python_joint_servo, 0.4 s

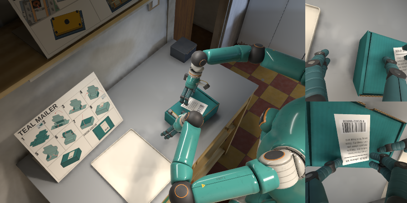R joints 91 28 -56 74 84 -89 -36, 527 39 935, -3 25 -97, -14 96 25, 61, tips 0 -40 139, 12 39 140, -12 38 140. L joints 63 69 -49 125 -125 73 -16, 499 188 911, 50 -17 -85, 1 -98 20, 126, tips 0 75 145, 12 -73 147, -12 -73 147. Torso joints 456. Base. Camera 120 775 2008, 40 -46 -80, -76 -64 -1
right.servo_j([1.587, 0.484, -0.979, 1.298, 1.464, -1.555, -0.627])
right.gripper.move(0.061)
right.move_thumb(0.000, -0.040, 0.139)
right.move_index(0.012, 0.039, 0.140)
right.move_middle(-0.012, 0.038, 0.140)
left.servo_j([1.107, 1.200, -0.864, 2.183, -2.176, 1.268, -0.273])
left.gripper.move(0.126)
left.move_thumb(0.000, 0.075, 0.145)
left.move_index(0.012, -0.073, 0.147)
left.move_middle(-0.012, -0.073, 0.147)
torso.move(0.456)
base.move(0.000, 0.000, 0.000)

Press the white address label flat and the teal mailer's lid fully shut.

right.servo_j([1.590, 0.474, -0.979, 1.287, 1.463, -1.550, -0.630])
right.move_thumb(0.000, -0.039, 0.139)
left.servo_j([1.119, 1.184, -0.884, 2.177, -2.188, 1.300, -0.279])
left.gripper.move(0.116)
left.move_thumb(0.000, 0.067, 0.148)
left.move_index(0.012, -0.073, 0.146)
torso.move(0.455)
